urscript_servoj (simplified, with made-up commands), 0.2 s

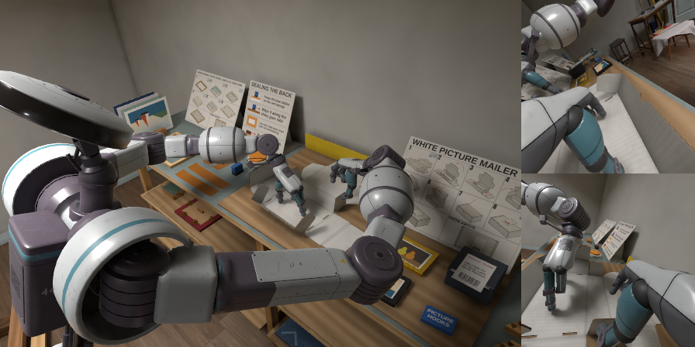R joints 91 31 -68 66 111 -62 -39, 847 -60 107, -18 29 -94, 44 88 18, 42, tips 21 15 148, 21 101 150, 8 54 93. L joints 87 39 -75 88 101 -60 -53, 721 61 33, 1 -5 -100, 1 100 -5, 70, tips 20 4 153, 21 -118 154, 9 -54 93. Torso joints 485. Base. Camera -41 -705 938, 52 64 -57, 73 -68 -9
right: servoj([1.5875, 0.5422, -1.1935, 1.1441, 1.9406, -1.0760, -0.6734])
right: rq_move(165)
right: set_thumb([0.021, 0.015, 0.148])
right: set_index([0.021, 0.101, 0.150])
right: set_middle([0.008, 0.054, 0.093])
left: servoj([1.5247, 0.6806, -1.3109, 1.5372, 1.7658, -1.0549, -0.9178])
left: rq_move(106)
left: set_thumb([0.020, 0.004, 0.153])
left: set_index([0.021, -0.118, 0.154])
left: set_middle([0.009, -0.054, 0.093])
set_torso([0.485])
set_base([0.000, 0.000, 0.0000])

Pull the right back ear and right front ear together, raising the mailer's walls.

right: servoj([1.6042, 0.5358, -1.2277, 1.1153, 1.9578, -1.0503, -0.5270])
right: set_middle([0.009, 0.054, 0.093])
left: servoj([1.4883, 0.6690, -1.3111, 1.4984, 1.7759, -1.0380, -0.9651])
left: rq_move(132)
left: set_thumb([0.021, 0.001, 0.153])
